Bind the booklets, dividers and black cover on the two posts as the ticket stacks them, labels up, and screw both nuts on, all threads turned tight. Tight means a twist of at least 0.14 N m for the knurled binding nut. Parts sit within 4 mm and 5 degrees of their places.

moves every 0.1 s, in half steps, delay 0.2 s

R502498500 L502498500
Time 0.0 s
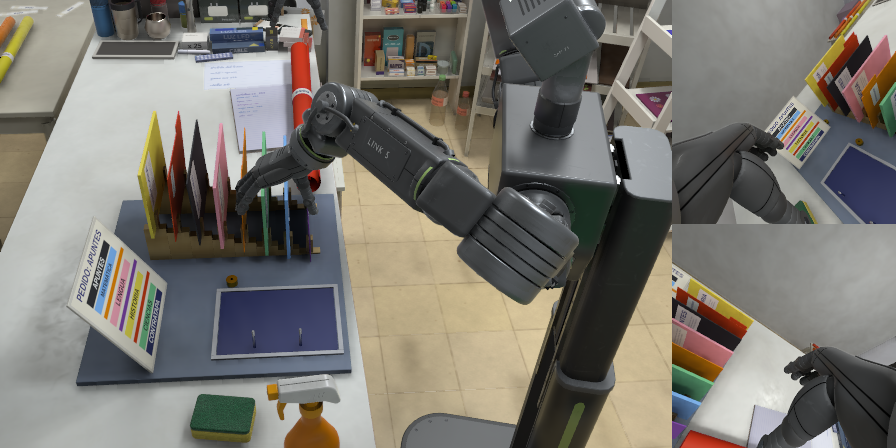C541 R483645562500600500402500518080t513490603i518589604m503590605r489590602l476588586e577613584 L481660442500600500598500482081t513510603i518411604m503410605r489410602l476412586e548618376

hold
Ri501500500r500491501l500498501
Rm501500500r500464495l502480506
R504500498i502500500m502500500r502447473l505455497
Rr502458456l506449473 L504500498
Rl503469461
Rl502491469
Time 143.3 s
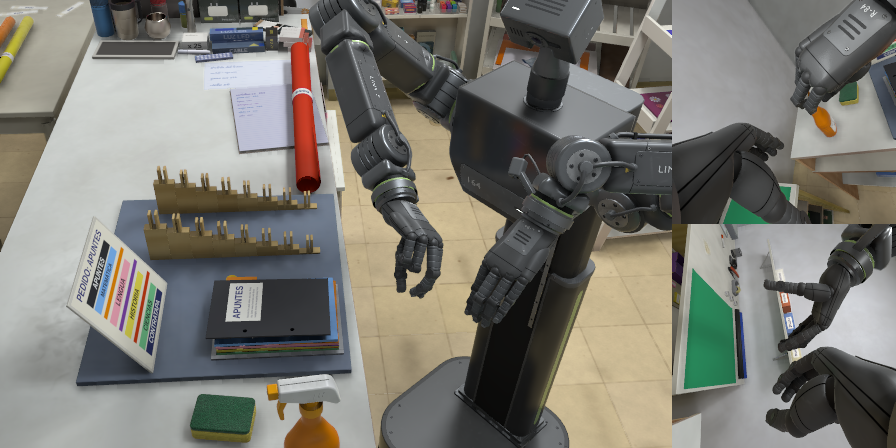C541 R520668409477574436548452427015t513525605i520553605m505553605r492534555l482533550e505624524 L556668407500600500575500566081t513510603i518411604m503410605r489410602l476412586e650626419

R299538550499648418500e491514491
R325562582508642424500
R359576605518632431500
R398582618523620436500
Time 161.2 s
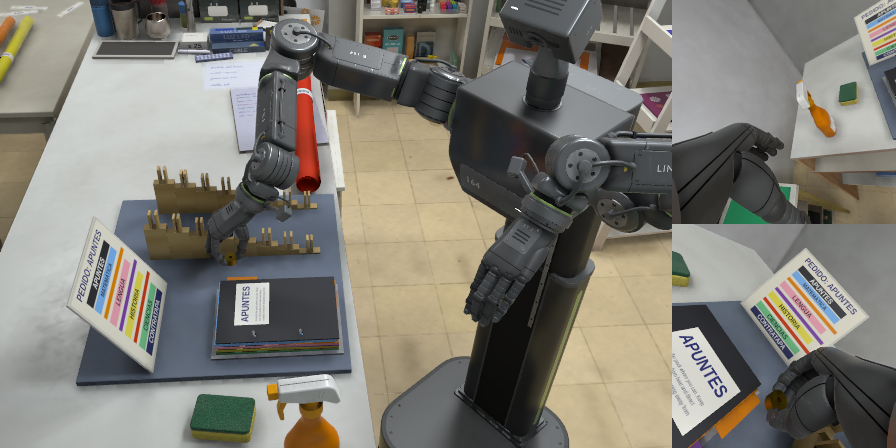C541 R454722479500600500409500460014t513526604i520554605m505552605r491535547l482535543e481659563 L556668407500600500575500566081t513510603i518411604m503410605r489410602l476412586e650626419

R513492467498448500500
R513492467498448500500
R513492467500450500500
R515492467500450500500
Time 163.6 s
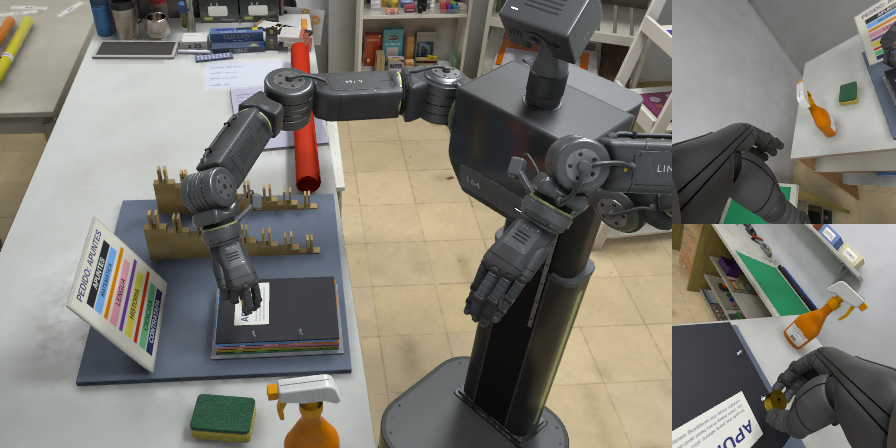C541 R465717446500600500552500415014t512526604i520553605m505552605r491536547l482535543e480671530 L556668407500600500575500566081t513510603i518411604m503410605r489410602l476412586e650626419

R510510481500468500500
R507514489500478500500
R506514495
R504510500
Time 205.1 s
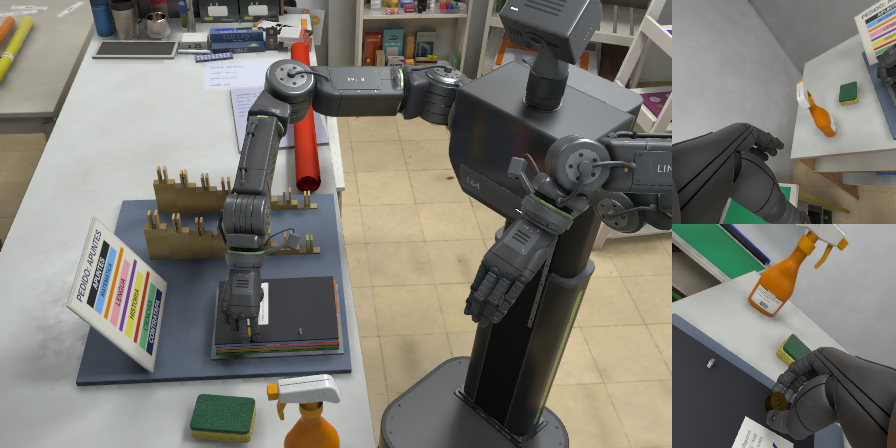C541 R467729442500600500493500400013t512526604i520552606m505552605r491534554l482533549e479667536 L556668407500600500575500566081t513510603i518411604m503410605r489410602l476412586e650626420

R496498504500548500500t505528487r500500498e509458487
R496498504500554502500r500500498l500500498
R496498506500556502500
R496498506500556500500t509528488r500500498l500500498e507482487
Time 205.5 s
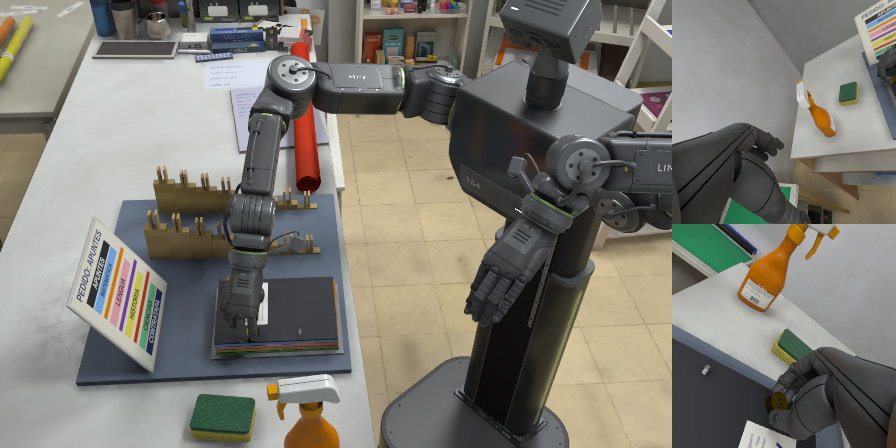C541 R466729442501600500476500403012t509527604i520552606m504552605r492534551l483533546e481662535 L556668407500600500575500566081t513510603i518411604m503410605r489410602l476412586e650625420

R495498508500558500500
R497498508500558500500
R498500506500558500500i497482493r500501498l500501499
R500500506500556500500
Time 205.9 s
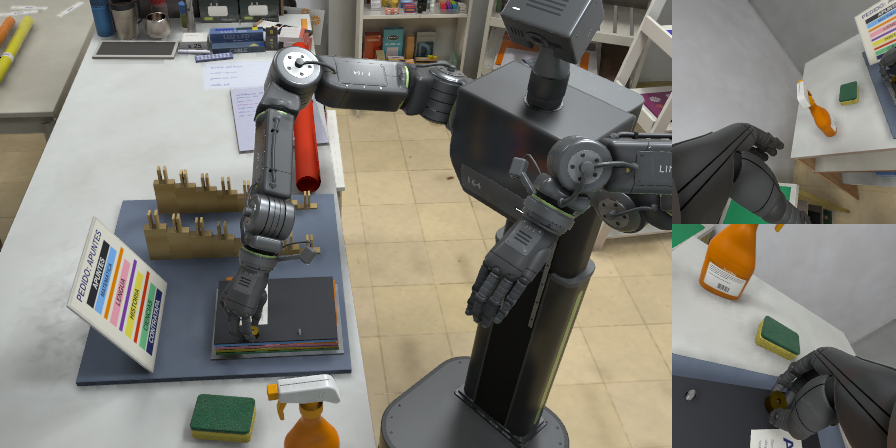C541 R466729442500600500447500415011t510527604i521553606m503550604r492534549l482533544e482659533 L556668407500600500575500566081t513510603i518411604m503410605r489410602l476412586e650625420

R500500504500540500500i495481492m501491496l500501499
hold
R500500504500510500500
hold
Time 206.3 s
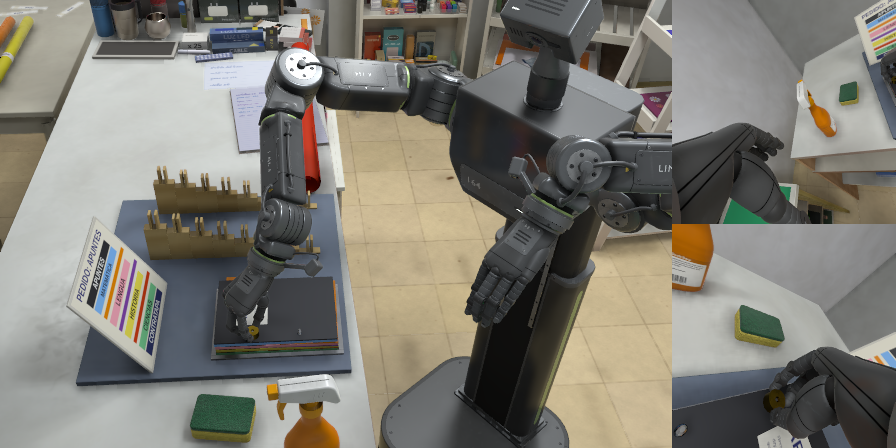C541 R466729442500600500427500432009t510528604i522553606m504548604r492535548l482534543e483658530 L556668407500600500575500566081t513510603i518411604m503410605r489410602l476412586e650625420

Rt509527487i497477490r500501499
Ri498476490m500498500
R504498498500502500500t508523490i496478491m500497499
R506498498500516500500t509524489i493477490m500496498
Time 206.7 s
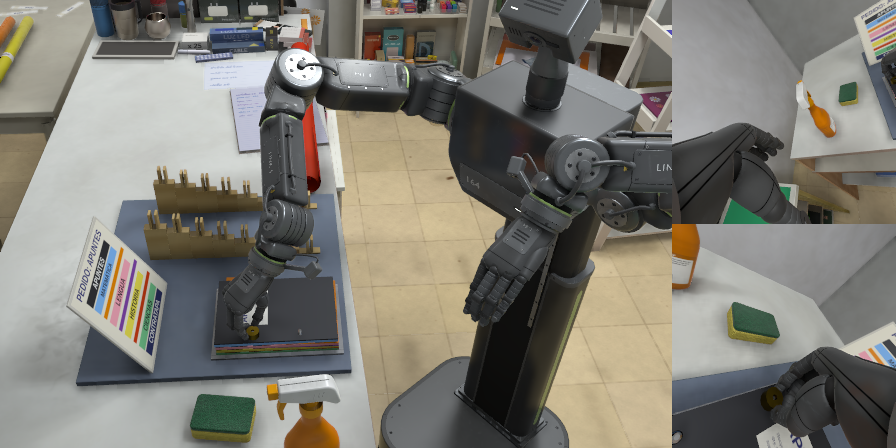C541 R465729443500600500424500434003t510531603i523553606m505541601r492535547l482535543e483658530 L556668408500600500575500566081t513510603i518411604m503410605r489410602l476412586e650625420

R506498498500534500500
R506498500500546500500i496478490
R508500501500550500500
R508498501500538500500
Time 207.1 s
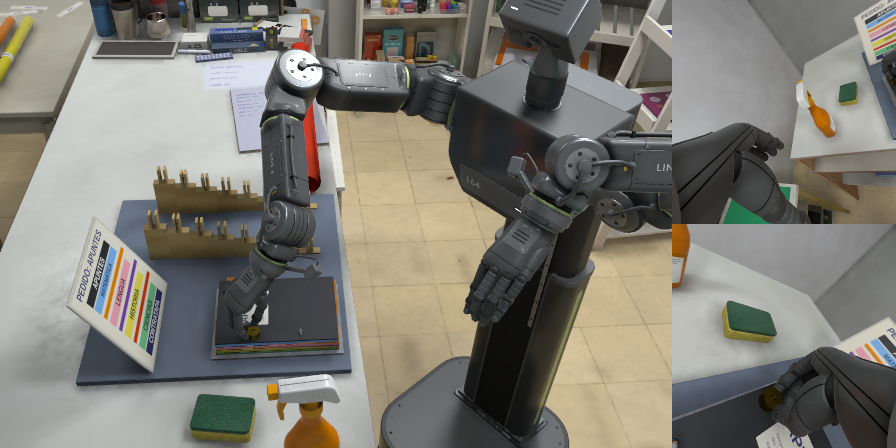C541 R465729443500600500418500443002t509531603i519552606m505540601r492536547l482535543e483658527 L556668408500600500575500566081t513510603i518411604m503410605r489410602l476412586e650625420

hold
R506498498t512523489i495478490
Rt507524488i496483493
hold
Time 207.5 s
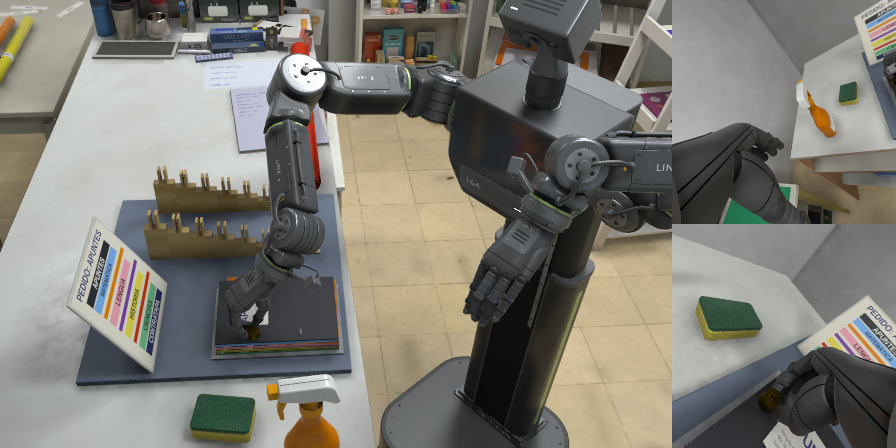C541 R466729443500600500408500460001t508532603i521552606m505540601r492536547l482535543e484658524 L556668407500600500575500566081t513510603i518411604m503410605r489410602l476412586e650625420

Rt507525488i495481493m499495498
R506498498
R508498497500490500500t508515494i497487495m500501500r500500501l500500501
R509498493502478500500t507499500i499498498m501509502r500499505l501499504e500498502
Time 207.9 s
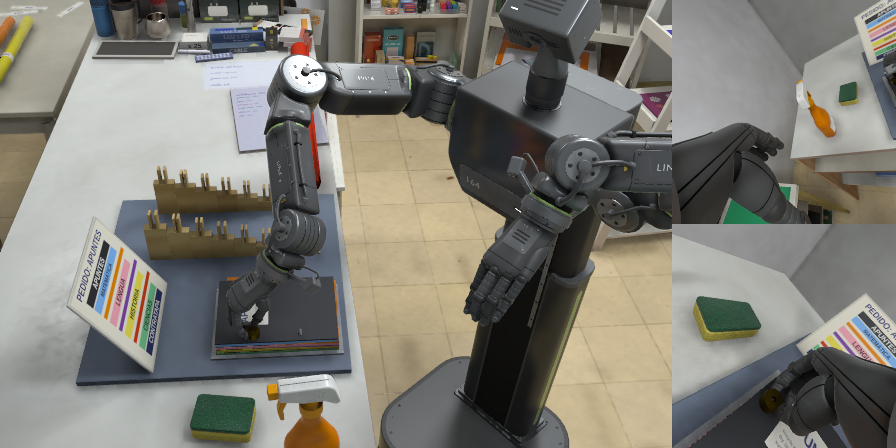C541 R466729443500600500408500461000t506534602i521552606m504540601r492536547l482535543e484658524 L556668407500600500575500566081t513510603i518411604m503410605r489410602l476412586e650626420

R509498493500454498500t507487502i500506499m501517503l500499504e495496518
R509496493500430498500t507485502i500507499m501517503l500499505
R508496495500414500500t508486502i500507500m501510502r500498503
R504498500500410500500t504493501i500503500r500499503l501499502
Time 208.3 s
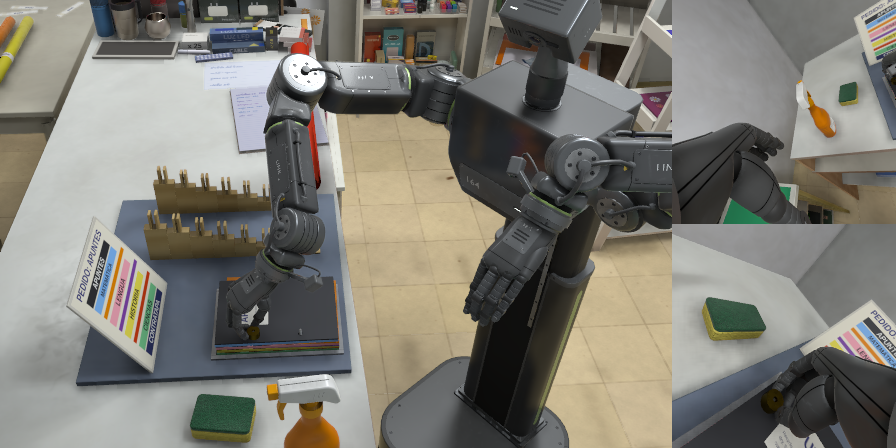C541 R466729442500600500415500448015t508526603i520555605m504553604r492535551l482534547e484658527 L556668408500600500575500566081t513510603i518411604m503410605r489410602l476412586e650625420

R500498504498426500500t501499500
R498498504498446500500t499502500i500499500l500500501
R500496502498468500500r500500501
hold
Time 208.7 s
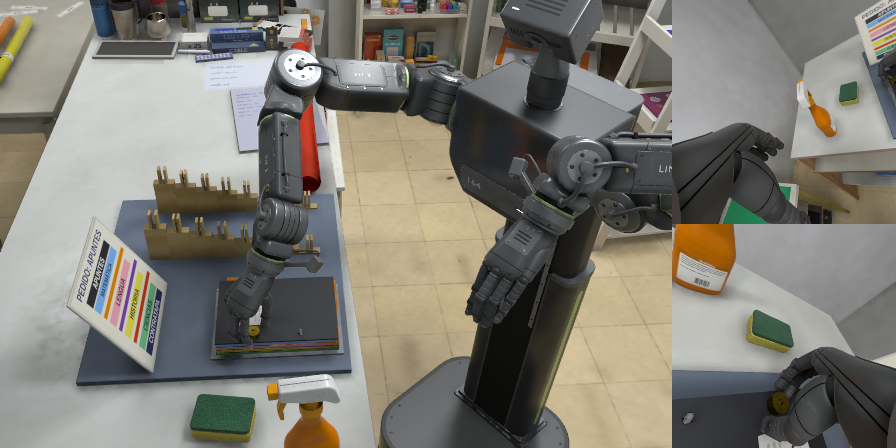C541 R467729441500600501446501416029t514518604i520560605m505559605r492533554l482533550e481660533 L556668407500600500575500566081t513510603i518411604m503410605r489410602l476412586e650625420

R502498500
Rt500503500i500497500m500497500
Rt500505500i500495500m500495500
Rt500505500i500495500m500495500
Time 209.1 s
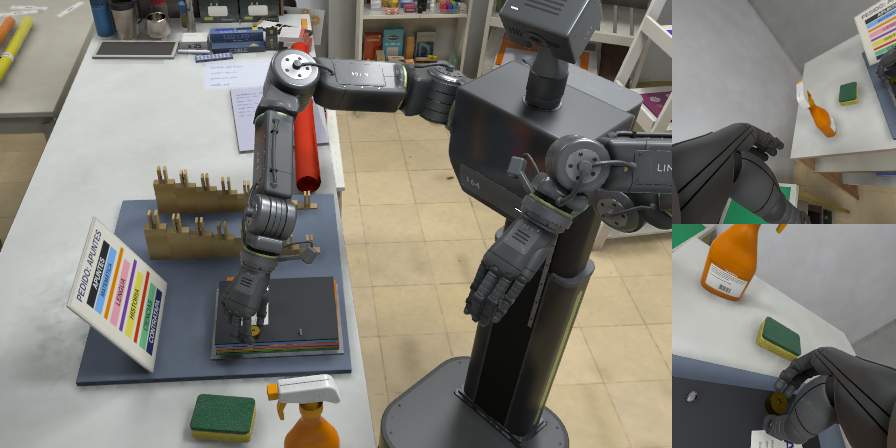C541 R467729441500600500455500411027t513519605i520559605m505559605r492533555l482533550e481661534 L556668407500600500575500566081t513510603i518411604m503410605r489410602l476412586e650625420

Rt500505500i500495500m500495500
Rt499500500i500495500m500495500
Rt500501500i500499500m500499500
Rt501512496i499495498m500495497r500501499l501500499
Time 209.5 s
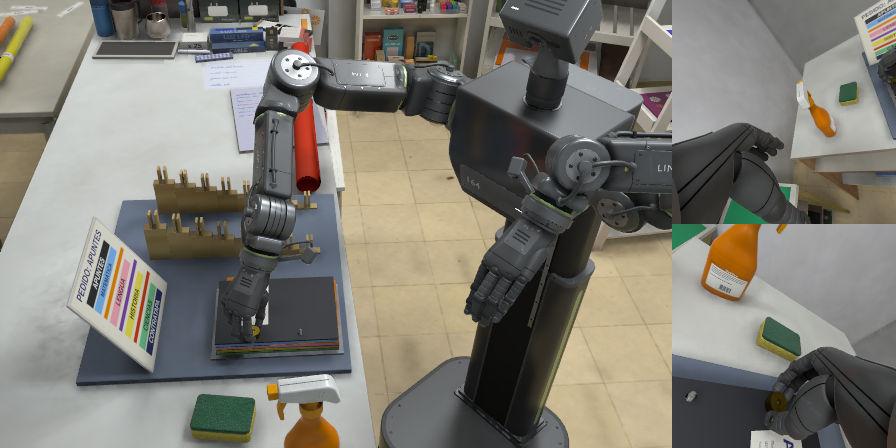C541 R467729441500600500455500411017t513523605i521553606m505553606r492533555l482533550e481661534 L556668407500600500575500566081t513510603i518411604m503410605r489410602l476412586e650625420

R502500504t502523491i498490496m499490495r500500498l501500498
R502500504498502500500t503530487i497486495m499487494r500500497
R500498504498516500500t503528488m499487494l500500498
R498498504500532500500i498485494r500500498l500500498e507486485
R498498506500546500500r500500498
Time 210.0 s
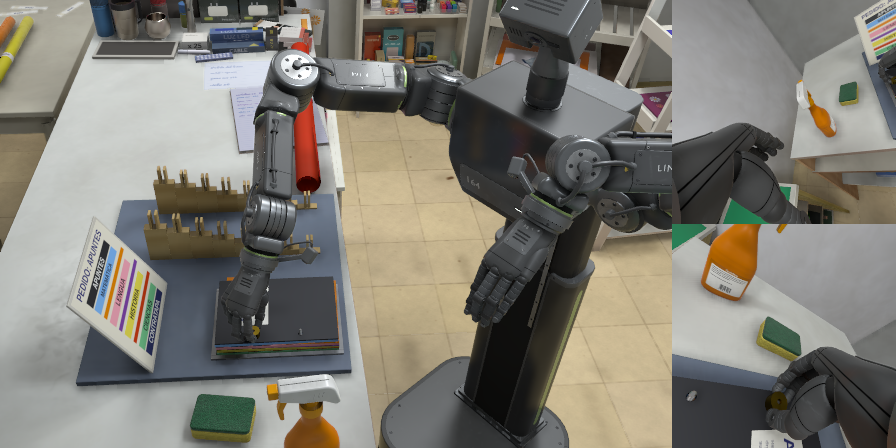C541 R467729442500600500454500411014t513526604i520552605m504552605r492533553l483533548e481661534 L556668407500600500575500566081t513510603i518411604m503410605r489410602l476412586e650625420

R498498506500552502500t502524490i498488495m501488494r500500498l501500498
R497498508500554502500t502519493i497492497m501490496r500500498
R497498508500552502500r500500498l500500498
R497500510500538500500t505522492i498490497m499487495r500501498l500500498
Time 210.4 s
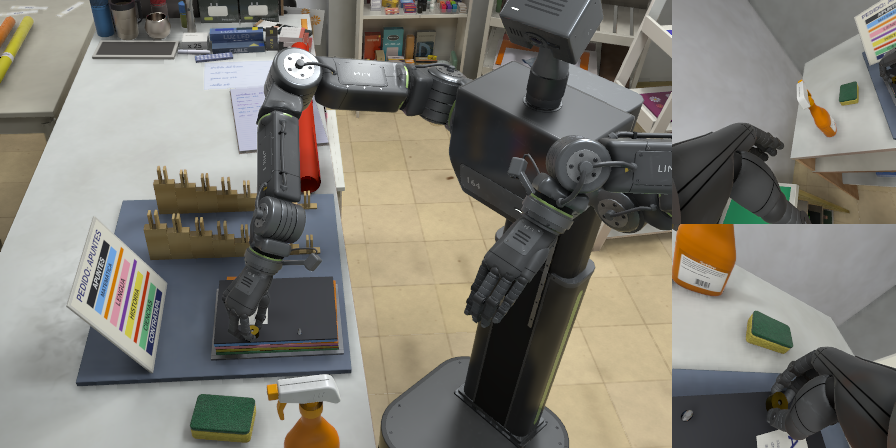C541 R467729442500600500435500424013t511526604i521551605m505553605r492533551l483533546e482658531 L556668407500600500575500566081t513510603i518411604m503410605r489410602l476412586e650626420

Rt506525490i498488496m498485493
R497500508500510500500t507527488i498487495m498484492l500501499
R497500508r499501499
Rm500486493l500501499
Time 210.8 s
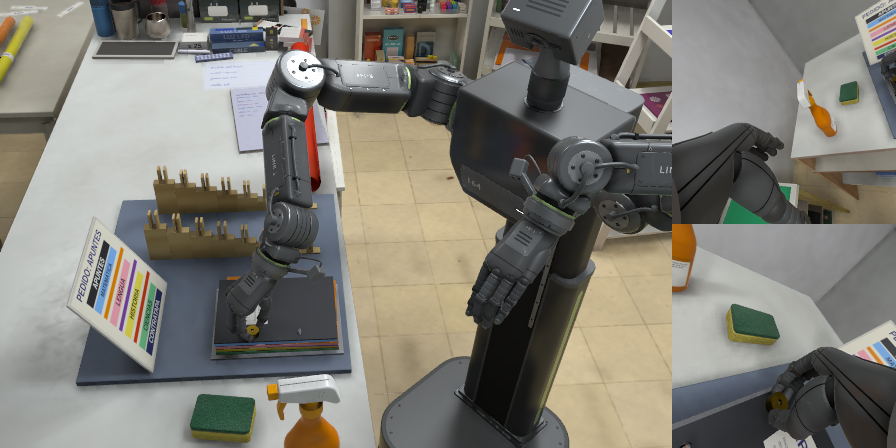C541 R467729442500600500421500439013t511526604i521551605m505553605r492534548l482533544e483658529 L556668407500600500575500566081t513510603i518411604m503410605r489410602l476412586e650625420

Rl500501499
R498498506502502500500i496486494r500501499
R498498506500516500500
R498500506500530500500
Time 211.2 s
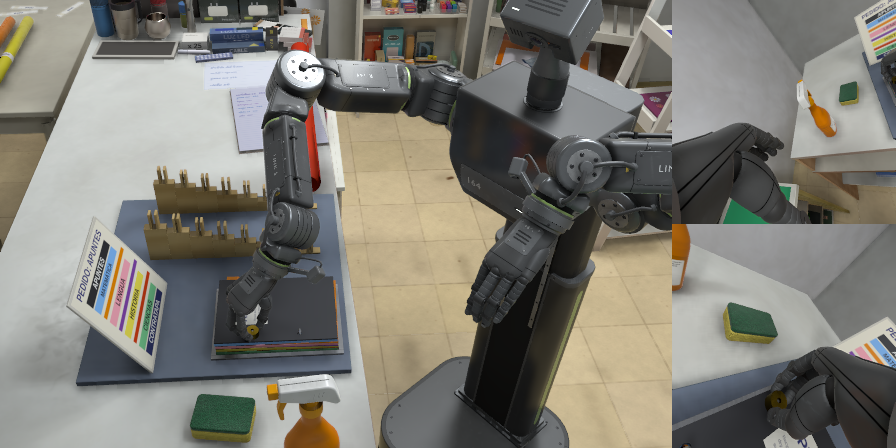C541 R467729442500600500420500440012t512527604i522552605m504552605r491535547l482535543e483658528 L556668407500600500575500566081t513510603i518411604m503410605r489410602l476412586e650626420

R500500506500542500500e513494469
R499500508500546500500
R499500508500536500500
hold
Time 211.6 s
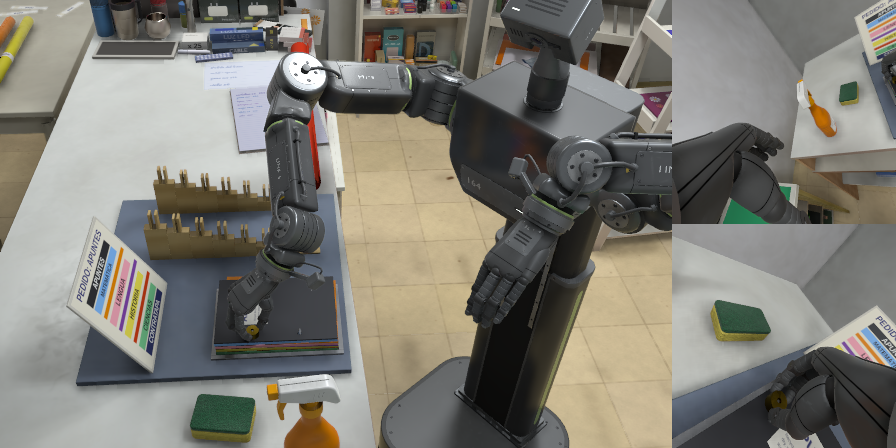C541 R467729442500600500410500455011t511527604i522551605m504552605r492536547l482535543e485658525 L556668407500600500575500566081t513510603i518411604m503410605r489410602l476412586e650626420

Rt508526488i495485494r500501500
hold
hold
hold
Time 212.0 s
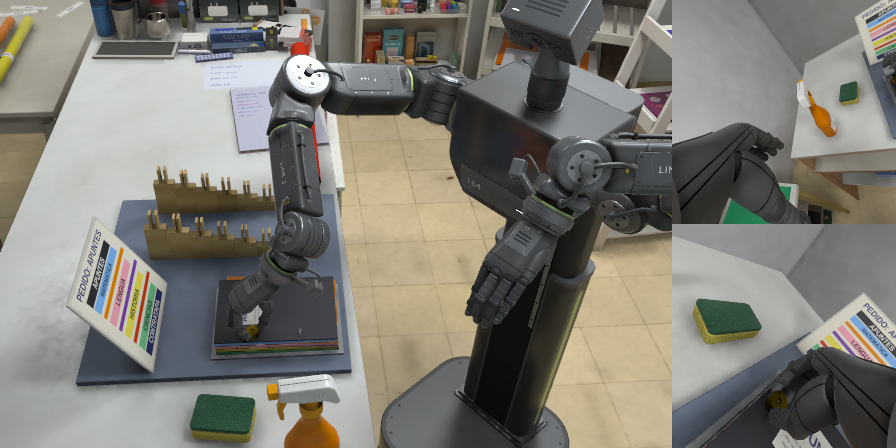C541 R467729442499600499407499464012t511527604i521552605m504552605r492536547l482535543e485657523 L556668407500600500575500566081t513510603i518411604m503410605r489410602l476412586e650625420

R499500508502516498500
R499500508502532498500
R501500508500544498500
R501500508500546500500
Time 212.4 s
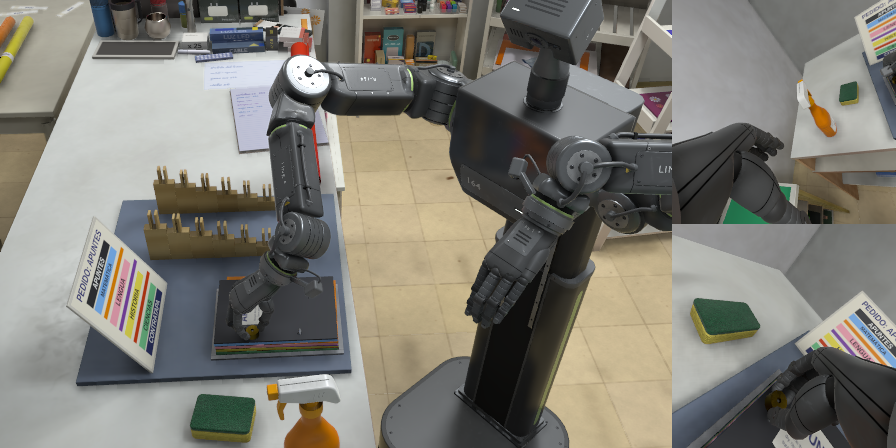C541 R467729442500600500405500470012t513527604i521553605m504551605r492536547l482535543e486657521 L556668407500600500575500566081t513510603i518411604m503410605r489410602l476412586e650625420

R501500508500534500500
hold
hold
Ri496483493
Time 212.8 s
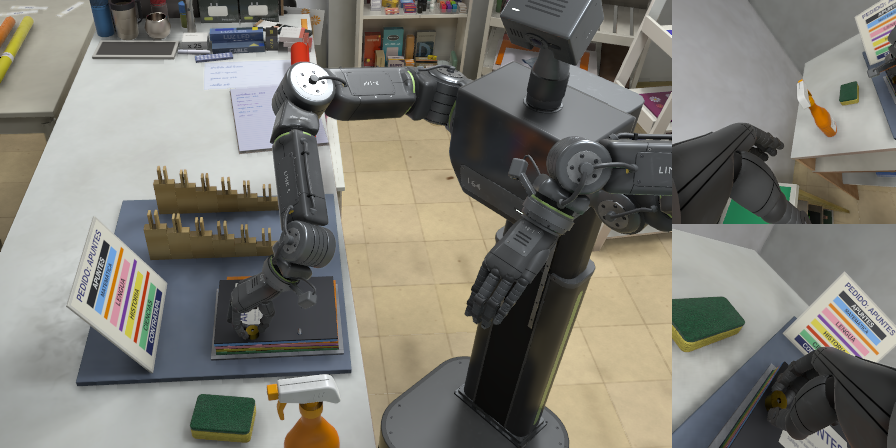C541 R467729442499600499401499489012t512527604i521553605m504551605r492536547l482535543e487658517 L556668407500600500575500566081t513510603i518411604m503410605r489410602l476412586e650625420

hold
hold
R501500508502518498500e514490479
R501500508502532498500e525482464
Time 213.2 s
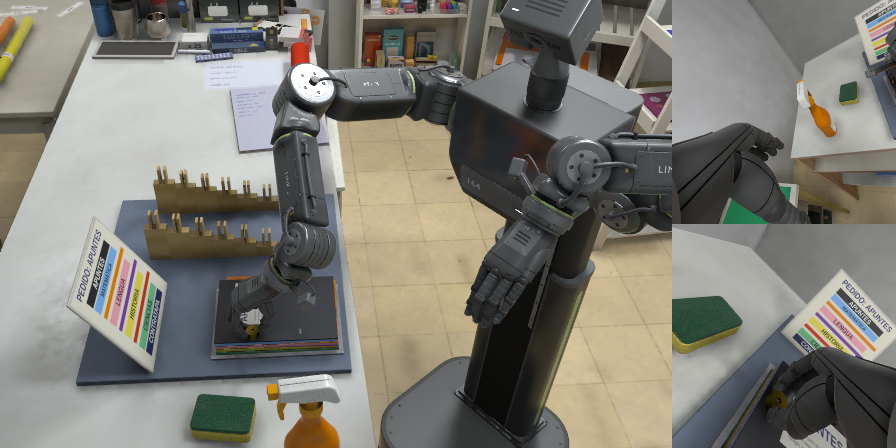C541 R467729442499600499400499490012t513527604i519554605m504551605r492536547l482535543e488658517 L556668407500600500575500566081t513510603i518411604m503410605r489410602l476412586e650626420

R503500508500544498500e532482452
R504500502500546500500t505526488m501492496e534488451
R504498500500534500500t504526489i500481493m501495498
R502498500500520500500t504525489i500479492m500500501
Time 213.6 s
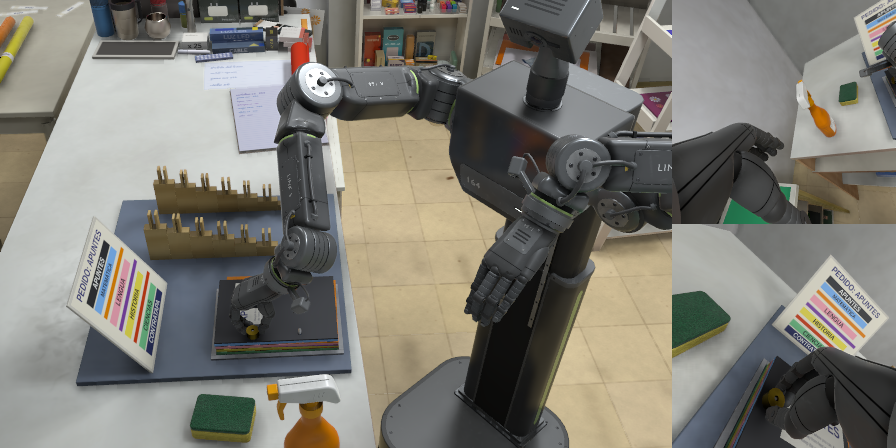C541 R467729443500600500400500510009t514528604i517555606m505544601r492536547l482535543e492655511 L556668408500600500575500566081t513510603i518411604m503410605r489410602l476412586e650625420

hold
Rt504524489i496478491
hold
Rt504523490i493479491m500495497
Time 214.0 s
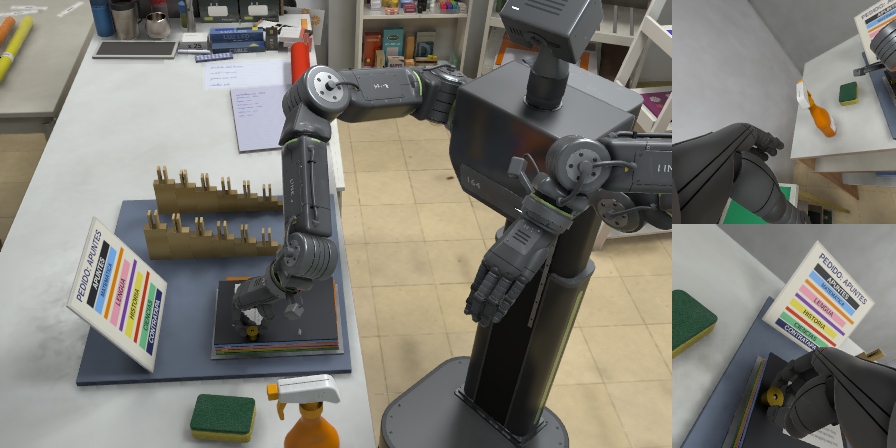C541 R467729443500600500402500519008t514528603i524554606m505544602r492536547l482535543e493655509 L556668407500600500575500566081t513510603i518411604m503410605r489410602l476412586e650625420

R500500500500498500500t503518493i493483493m500497498
R498498496500490500500t501506499i497495499m500500499
R497498494500480500500t501500500i501500500m500503501
R498498494500458500500t501499500i502501500
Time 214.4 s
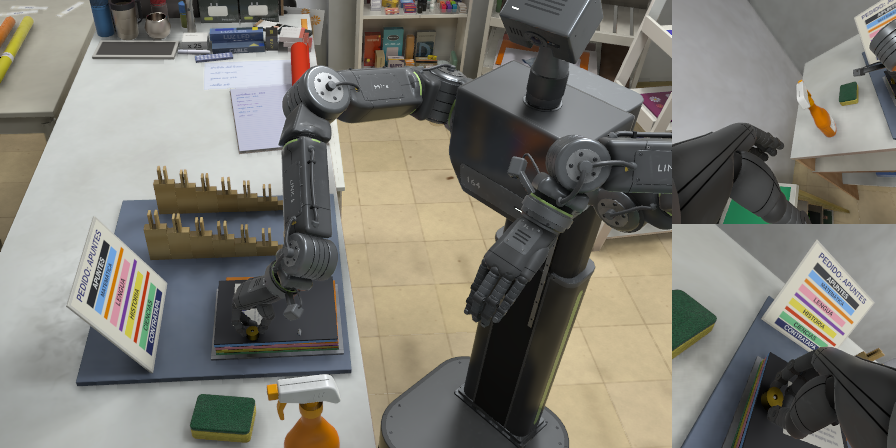C541 R467729443500600500402500518007t512528604i523554606m505542601r492536547l482535543e493655509 L556668407500600500575500566081t513510603i518411604m503410605r489410602l476412586e650625420

R498498494500434500500t501499500i502502500m500504502e481486539
R498498494500414500500t501498500i501502500m500506502e465498565
R498498496500400500500t500495500i499505500m500512503r500499501l500500501
R498498496498400500500t500493500i497504499m501519504r500500503l501498502
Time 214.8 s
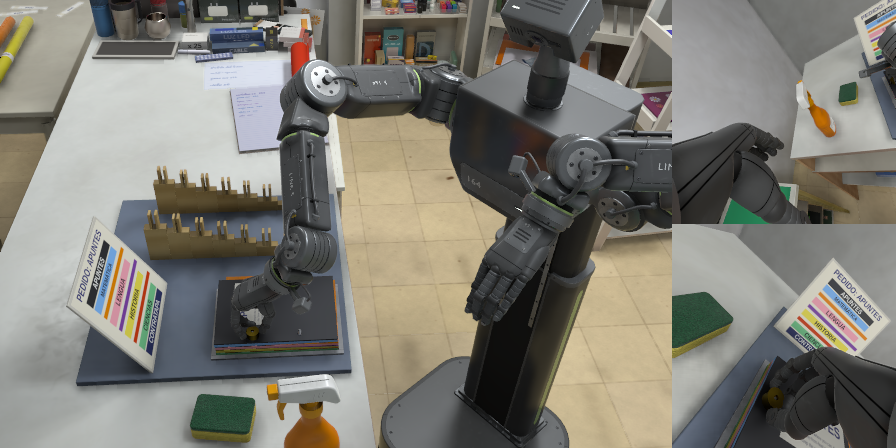C541 R467729442500600501401500489011t513525604i526557606m504542600r492536547l482535543e490654514 L556668408500600500575500566081t513510603i518411604m503410605r489410602l476412586e650625420

R500498496498406500500t499495500i496502499m501522505r500499504l500498504
R502498498498426500500i496500500m502517503l500499503
R504496502498446500500i498499500m501503501r500497504
R504496504498468500500i499499500m500496500r500499504l500500501
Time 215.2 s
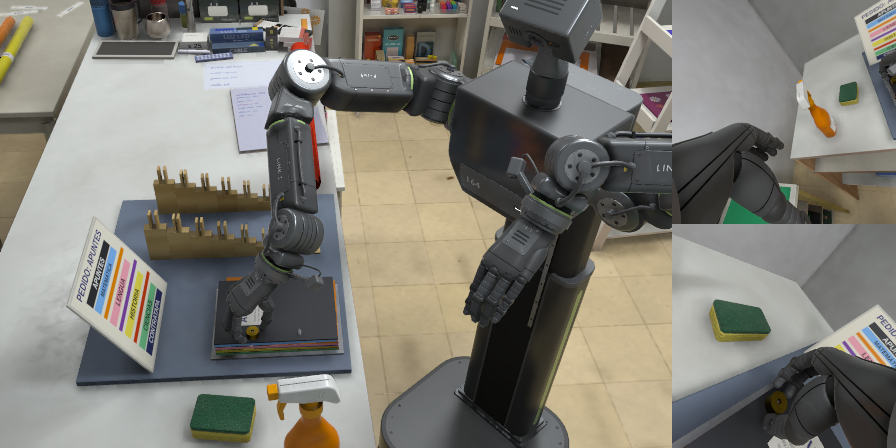C541 R466729441500600501418500442030t513520604i521560605m505564605r492535551l482533546e485656525 L556668407500600500575500566081t513510603i518411604m503410605r489410602l476412586e650625420

Rm499494500r500499503l500500501
Rl500500501
R500500502t500502500i499497500m500498500r500500501l501500503
Rt500503501i499495500m500494500
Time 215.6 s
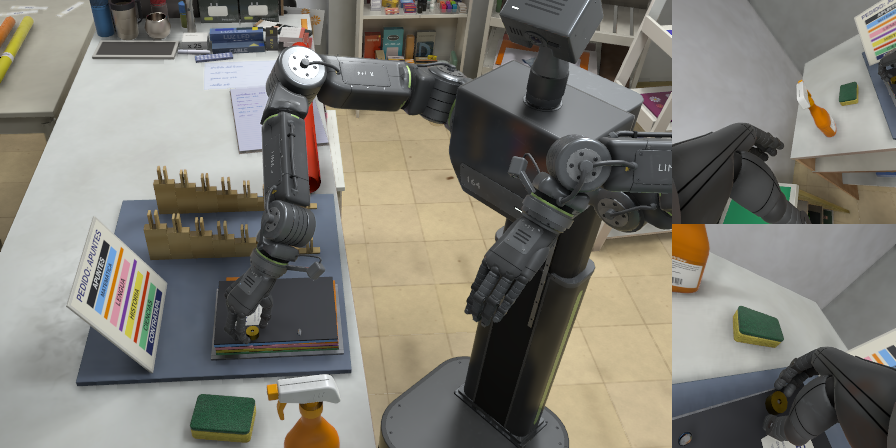C541 R467729442500600500427500431028t513519604i520559605m505560606r492534555l482533548e483656528 L556668407500600500575500566081t513510603i518411604m503410605r489410602l476412586e650625420

Rt500503501
Rt500504500i500495500m500494500
Rt500505500i500495500m500494500
Rt500505500i501500500m500496500
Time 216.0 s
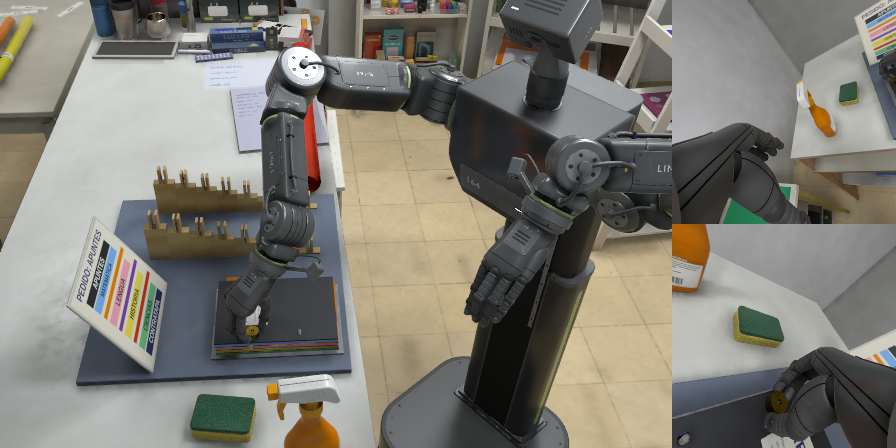C541 R467729441500600500427500431019t513522605i520555605m505554606r492534555l482533550e483656529 L556668407500600500575500566081t513510603i518411604m503410605r489410602l476412586e650625420

Rt500503500i500501500m500500499
Rt501511497i499493498m500494497r500500499l500500499
Rt502520492i498487496m500489495r500500497l500500498
Rt502520492i498487496m500488495
R502498502500502500500t502520492i498486496m499488495l500500498
R502498504500516500500t502521492m499488495r500500498l501500498
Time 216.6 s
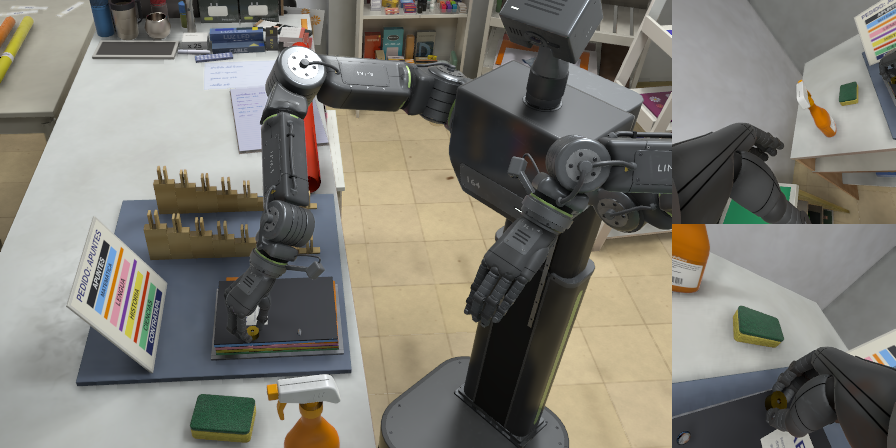C541 R467729442500600500427500431014t513526604i520553605m506552605r492534553l482533548e483656529 L556668407500600500575500566081t513510603i518411604m503410605r489410602l476412586e650625420

R502498506500534500500r500500498
R499500508500546500500t503522491i497487495r500500498l500500498
R499500508500552500500t504524490i497486494m499487494r500500498l500500498
R499500508500554502500r500500498
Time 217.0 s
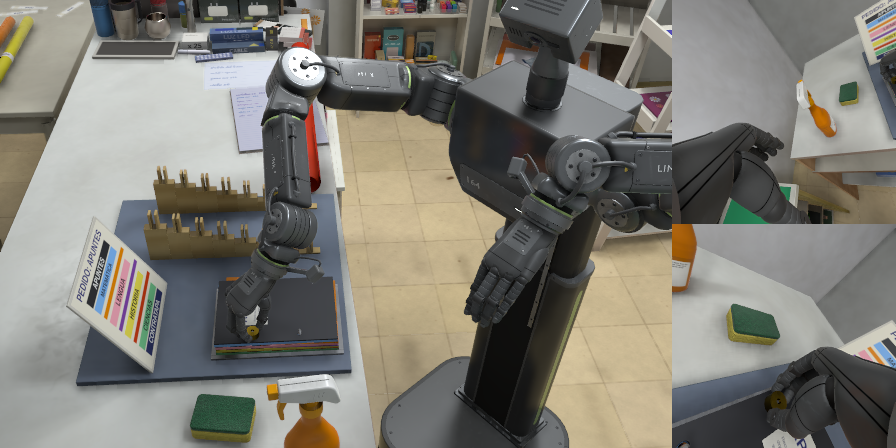C541 R466729442500600500418500442013t511526604i521552606m505552605r492534551l483533546e484656527 L556668407500600500575500566081t513510603i518411604m503410605r489410602l476412586e650625420

R499498510502552502500t506526489i497486495m499486494r500500498l500501498
R499498508502538500500t508528487i497485494m500485492r500501498
R501498508500522500500m500486493
Ri496483494l500501499
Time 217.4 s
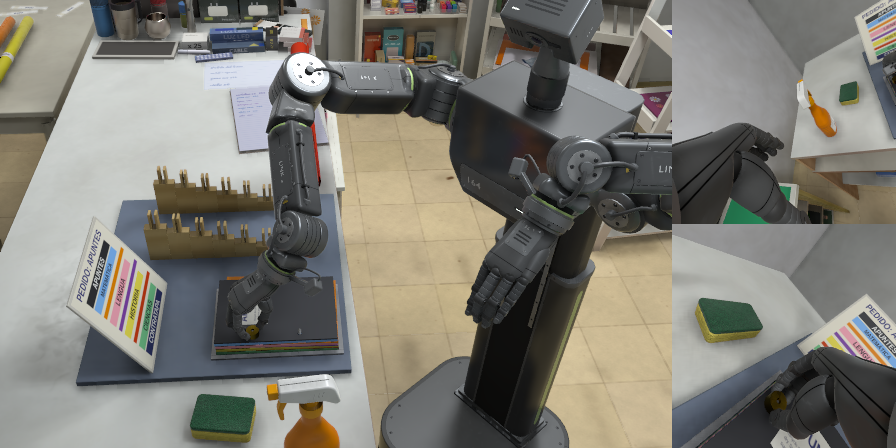C541 R466729442500600500406500466010t510528604i521552605m504549605r492534548l482534544e486656522 L556668407500600500575500566081t513510603i518411604m503410605r489410602l476412586e650625420

Ri495483493m500488494r499501499
R500498504
Rt509526488i495481492m501490495
R500498502500502500500
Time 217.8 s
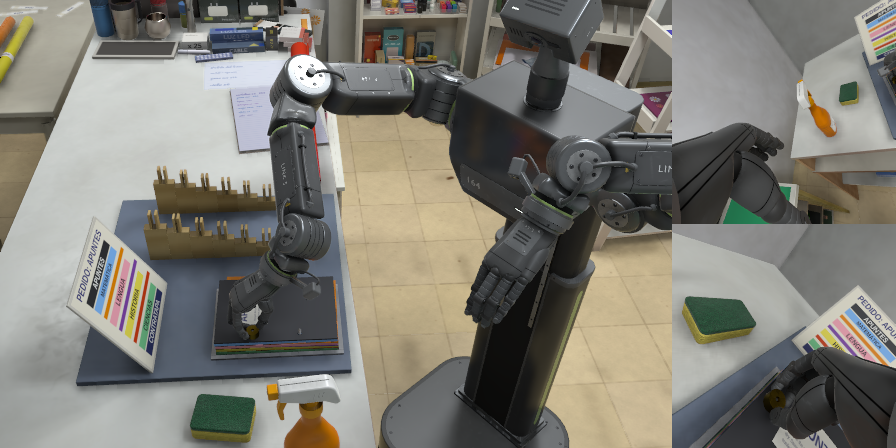C541 R466729443500600500404500470009t511528603i521554606m505548604r491535547l482535543e486657521 L556668407500600500575500566081t513510603i518411604m503410605r489410602l476412586e650625420

R502498502500516500500
R504498500500530500500t507527488i499478492m500497500r500501500
R504498500500542500500i500478491m500502502
R504498498500546500500m500504503e519502461
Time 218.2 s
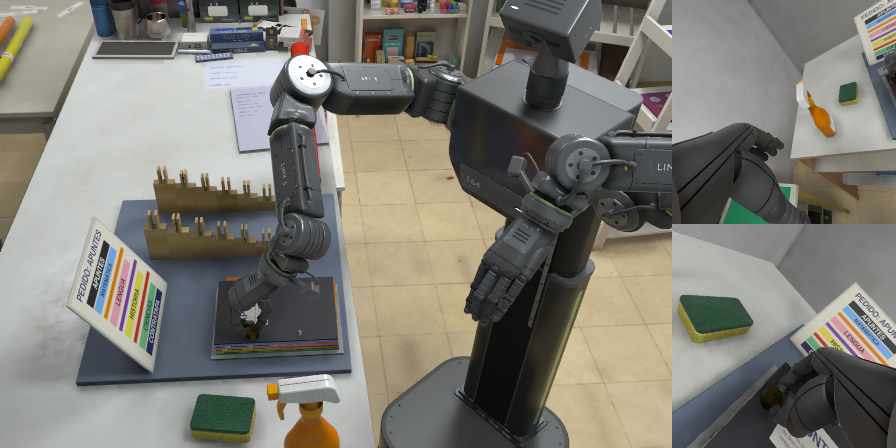C541 R466729443500600500403500477003t512530603i515554606m505539600r491535547l482535543e487657520 L556668408500600500575500566081t513510603i518411604m503410605r489410602l476412586e650625420

R502498498500534500500t506524489i503480493m500496498
R500498494500520500500
hold
R502500494t504523488i500482492m499494497
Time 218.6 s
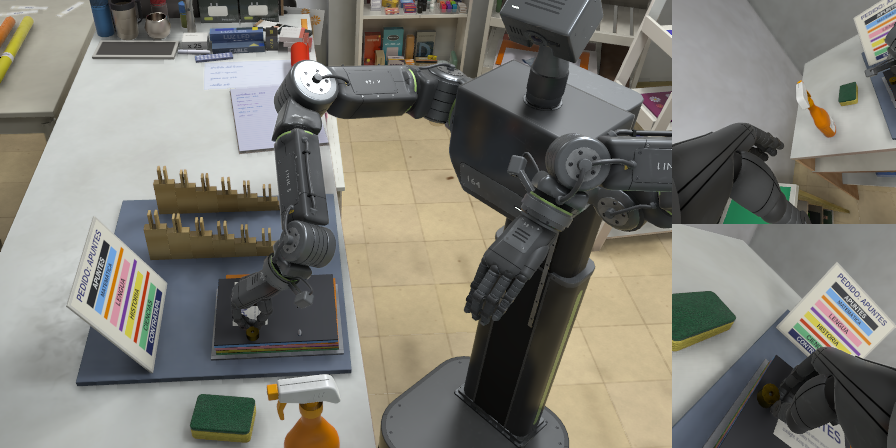C541 R467729444500600500400500497000t513534603i516548605m505539601r491536547l482535543e489657516 L556668408500600500575500566081t513510603i518411604m503410605r489410602l476412586e650625420

Rt503524488i500484494
Rt501516491
Rt502511494i497489495
R510498495t503502499i499492496m501501501r500500501l500500501
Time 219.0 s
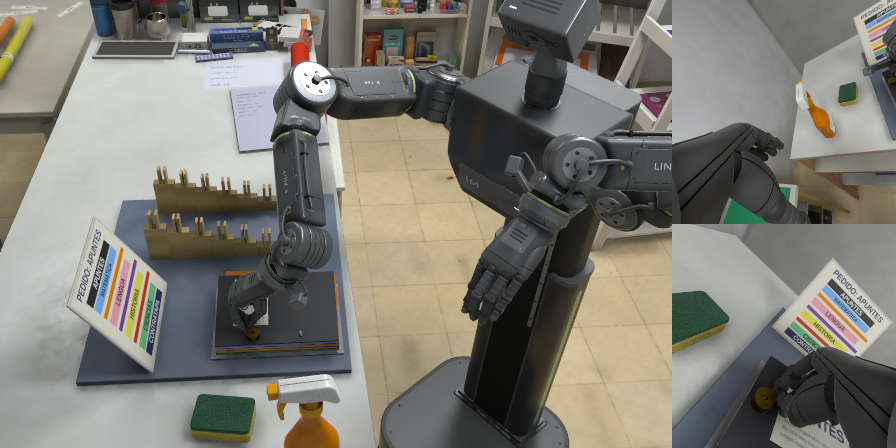C541 R465729444500600500400500499000t512549597i518544605m504534599r491536547l482535543e489657515 L555668408500600500575500566081t513510603i518411604m503410605r489410602l476412586e650625420

Rt502490505i500499499m501508504r500499505l500499503
R508500495t500478508i501507501m501517506l500499504
R508498497t499481507i500504501m501514506r500499506l500499503
R506498498t499476507i500509501m501519507r500499504
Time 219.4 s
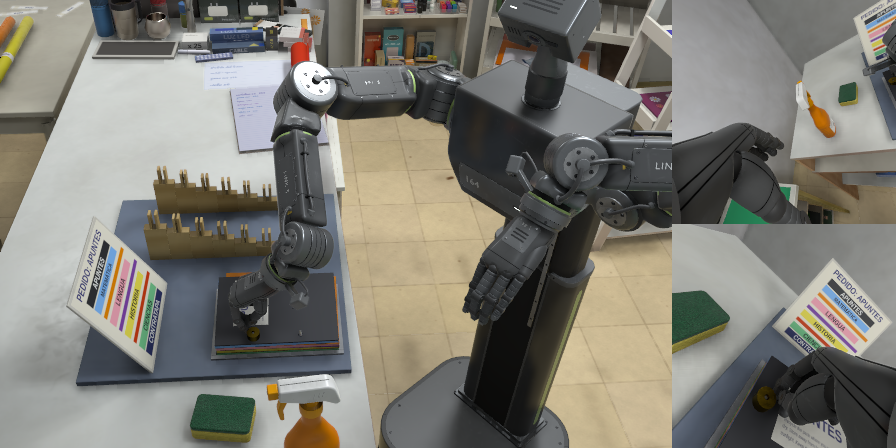C541 R466729444500600500400500499000t514548598i520546605m504535599r492535551l482534546e489657515 L556668408500600500575500566081t513510603i518411604m503410605r489410602l476412586e650625420

R504498498t499481507i500505501m501514507l500500501
R504498498t498477506i500507500m501518506l500500501
Rt499473506i500505500m501512502r500500501l500500501
Rt502470505m500507500l500500501
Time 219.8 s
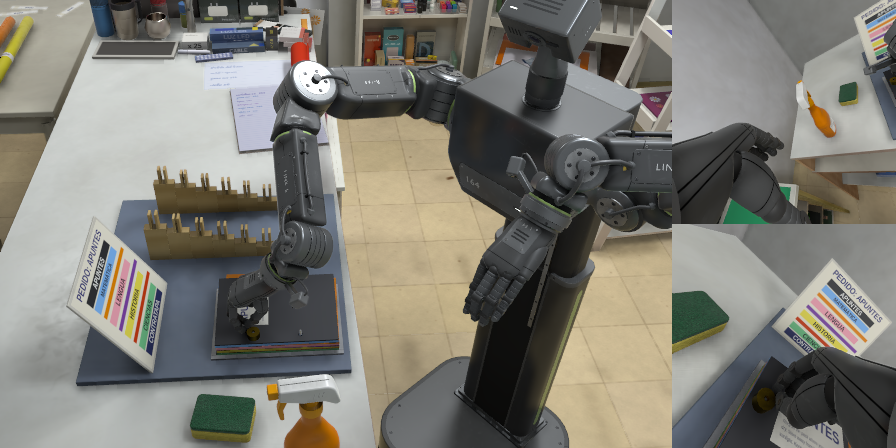C541 R465729444500600500400500499000t511542600i520554606m505551605r492534555l481534548e488657516 L555668408500600500575500566081t513510603i518411604m503410605r489410602l476412586e650625420

R510500499t504475503l501499502
Rt502493500
Rt500504500i500501500m500501500
Rt499506500i500503500m500503500
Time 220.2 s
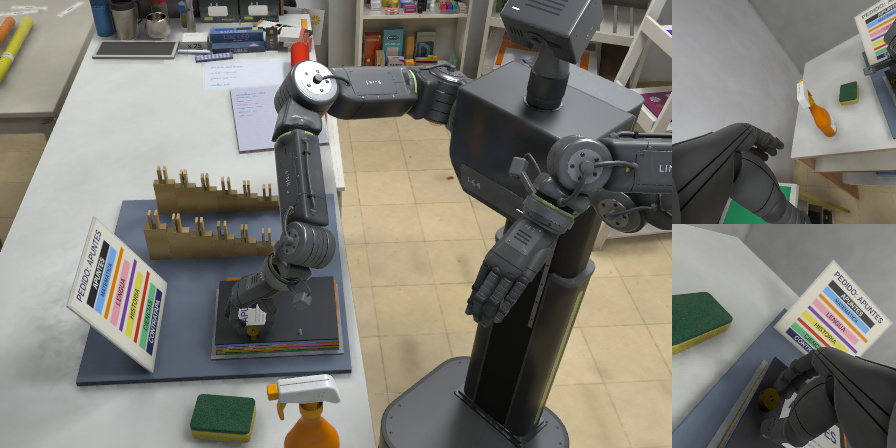C541 R467729444500600500400500498033t513512605i520558606m505558605r492534556l482533550e489657516 L557668407500600500575500566081t513510603i518411604m503410605r489410602l476412586e650625420

hold
L502498504
hold
hold
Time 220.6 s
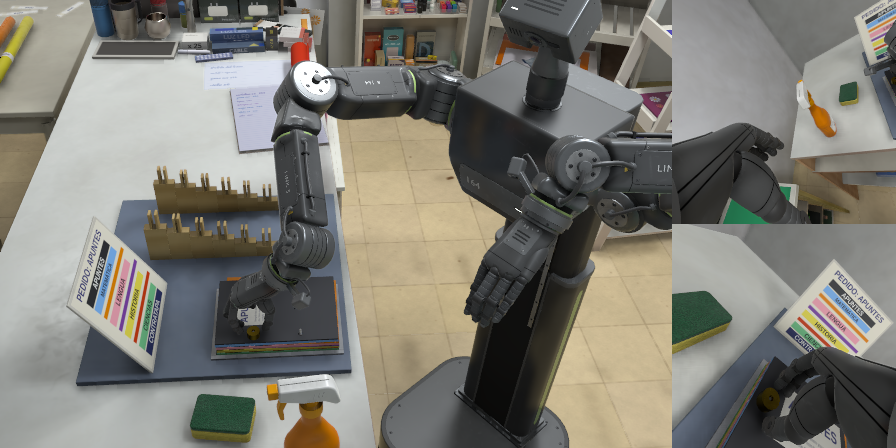C541 R466729444500600500400500498030t512518605i520561606m505560605r492534556l482533550e489657516 L556668407500600500575500566081t513510603i518411604m503410605r489410602l476412586e650625420

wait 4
R500498504
hold
hold
R502500494500492500500t500502500i500498500m500499500
R505500486500482500500
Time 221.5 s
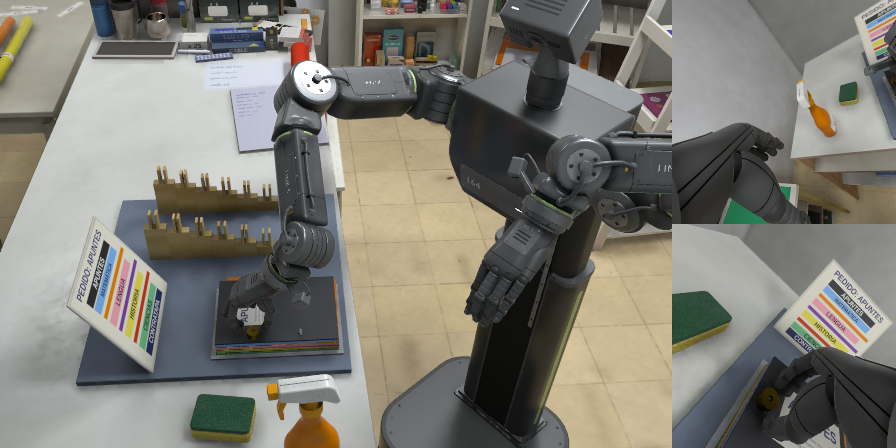C541 R466729444500600500400500498030t512518605i520561606m505561605r492534556l482533550e488657516 L556668407500600500575500566081t513510603i518411604m503410605r489410602l476412586e650625420

R505500486500462500500
R503500492500444500500m500499500
R502500498500430500500e480496547
R500498502498426500500
